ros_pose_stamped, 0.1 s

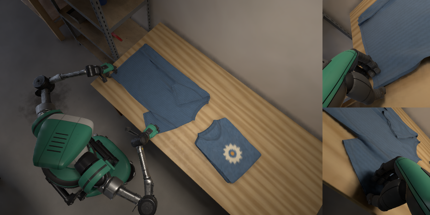R 491 -218 816, 2 1 -100, 100 8 2, 28, tips 15 26 125, 21 68 125, 4 68 125, -12 69 121, -28 72 109. L 611 275 816, 6 -1 -100, -100 -1 -6, 30, tips 15 -25 124, 21 -70 125, 4 -70 125, -13 -70 122, -28 -72 109. Base. Camera 361 -434 2077, 23 21 -95, 68 -74 0
right_pose: {position: {x: 0.4906, y: -0.2176, z: 0.8165}, orientation: {x: 0.678, y: 0.735, z: 0.009, w: 0.004}}
right_gripper: {position: 0.0275}
right_thumb: {thumb_x: 0.0151, thumb_y: 0.0259, thumb_z: 0.1247}
right_index: {index_x: 0.0210, index_y: 0.0685, index_z: 0.1255}
right_middle: {middle_x: 0.0040, middle_y: 0.0683, middle_z: 0.1252}
right_ring: {ring_x: -0.0125, ring_y: 0.0693, ring_z: 0.1213}
right_little: {little_x: -0.0280, little_y: 0.0717, little_z: 0.1091}
left_pose: {position: {x: 0.6109, y: 0.2751, z: 0.8160}, orientation: {x: -0.710, y: 0.703, z: -0.025, w: 0.017}}
left_gripper: {position: 0.0301}
left_thumb: {thumb_x: 0.0149, thumb_y: -0.0245, thumb_z: 0.1242}
left_index: {index_x: 0.0207, index_y: -0.0697, index_z: 0.1255}
left_middle: {middle_x: 0.0038, middle_y: -0.0696, middle_z: 0.1251}
left_ring: {ring_x: -0.0127, ring_y: -0.0702, ring_z: 0.1216}
left_little: {little_x: -0.0277, little_y: -0.0719, little_z: 0.1093}
base: {forward: 0.0000, left: 0.0000, turn_left: 0.000}

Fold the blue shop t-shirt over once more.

right_pose: {position: {x: 0.4913, y: -0.2183, z: 0.8141}, orientation: {x: 0.678, y: 0.735, z: 0.005, w: 0.000}}
right_gripper: {position: 0.0284}
right_thumb: {thumb_x: 0.0147, thumb_y: 0.0263, thumb_z: 0.1244}
right_index: {index_x: 0.0210, index_y: 0.0674, index_z: 0.1255}
right_middle: {middle_x: 0.0040, middle_y: 0.0688, middle_z: 0.1252}
right_ring: {ring_x: -0.0125, ring_y: 0.0667, ring_z: 0.1213}
right_little: {little_x: -0.0275, little_y: 0.0686, little_z: 0.1091}
left_pose: {position: {x: 0.6118, y: 0.2757, z: 0.8127}, orientation: {x: -0.710, y: 0.703, z: -0.020, w: 0.015}}
left_gripper: {position: 0.0295}
left_thumb: {thumb_x: 0.0151, thumb_y: -0.0258, thumb_z: 0.1243}
left_index: {index_x: 0.0207, index_y: -0.0686, index_z: 0.1255}
left_middle: {middle_x: 0.0038, middle_y: -0.0695, middle_z: 0.1251}
left_ring: {ring_x: -0.0127, ring_y: -0.0676, ring_z: 0.1217}
left_little: {little_x: -0.0277, little_y: -0.0698, little_z: 0.1093}
